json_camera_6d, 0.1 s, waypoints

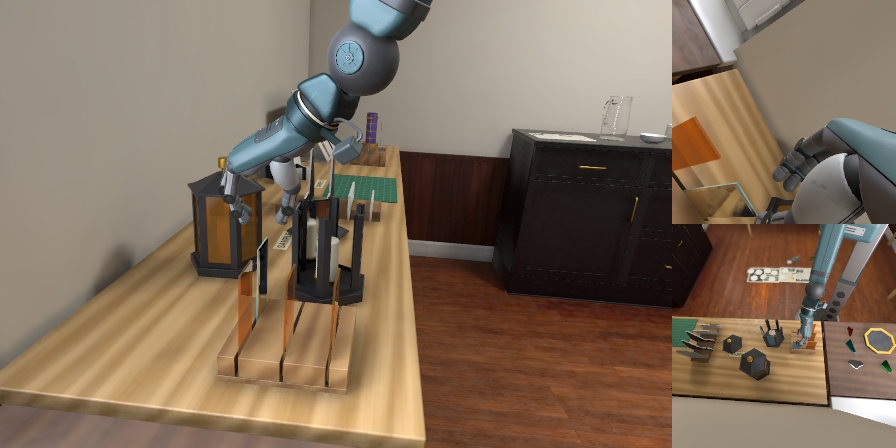R -96 -13 608, -5 77 63, -100 -8 2, 32, tips 15 23 124, 21 70 125, 4 70 125. Base. Camera 1123, 5 -94 -33
{"arm": {"position": [-0.096, -0.013, 0.608], "rotation": [-0.060, 0.631, -0.774, -0.997, -0.077, 0.015], "gripper": 0.032, "thumb": [0.015, 0.023, 0.124], "index": [0.021, 0.070, 0.125], "middle": [0.004, 0.070, 0.125]}, "base": [0.000, 0.000, 0.000]}

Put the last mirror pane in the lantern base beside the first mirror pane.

{"arm": {"position": [-0.095, -0.013, 0.609], "rotation": [-0.064, 0.632, -0.773, -0.997, -0.077, 0.019], "gripper": 0.034, "thumb": [0.015, 0.023, 0.124], "index": [0.021, 0.070, 0.125], "middle": [0.004, 0.071, 0.125]}, "base": [-0.018, 0.000, -0.028]}
